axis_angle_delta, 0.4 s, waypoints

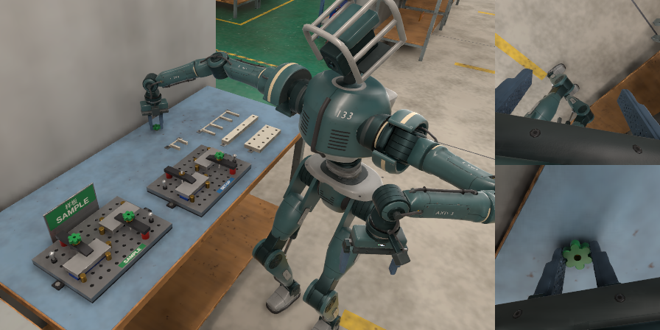R 251 -758 20, -1 0 -100, -91 41 1, 32. L 373 349 195, 0 0 -100, 72 -70 0, 110. Base. Camera 1029 568 941, -58 -56 -60, -72 69 5

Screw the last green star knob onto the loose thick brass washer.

right position: 1.4 3.7 4.1; rotation: 0.00 -0.01 1.00 12.2; gripper: 0.0
left position: 0.0 0.0 0.0; rotation: -0.53 0.42 -0.74 0.1
base: 0.0 0.0 0.0
